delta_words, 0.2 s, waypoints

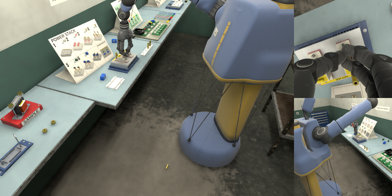R -129 652 1283, 1 100 0, -69 1 -73, 0, tips 0 -6 175, 15 7 177, -15 7 178. Base. Camera 1579, 2 63 77, 100 -3 0

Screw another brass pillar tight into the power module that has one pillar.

R right 1 cw 2 open 1t500500500i500499500m500499500 B500500500
